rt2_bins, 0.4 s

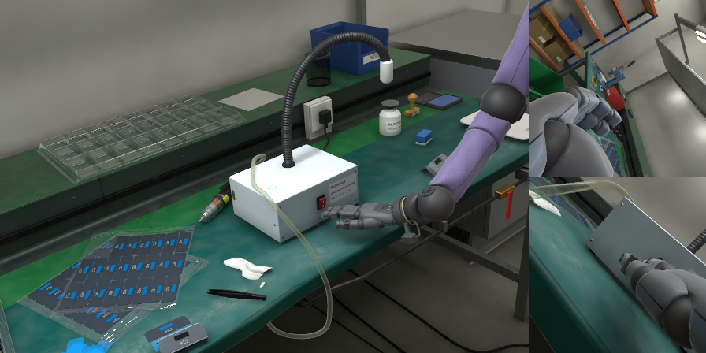R 475 -428 -8, 16 -39 -91, 34 -84 42, 26, tips 51 88 63, 26 130 85, 7 130 85. L 474 113 375, 3 -98 17, -98 1 20, 83, tips 17 11 104, 26 -92 107, 7 -92 107. Camera 1226 332 709, -50 -74 -45, -79 60 -10

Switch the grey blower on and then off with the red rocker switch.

0 129 171 166 128 128 128 174 128 128 128 128 128 128 128 128 128 128 129 128 128 128 128 0 128 128 128 128 128 128 128 128 128
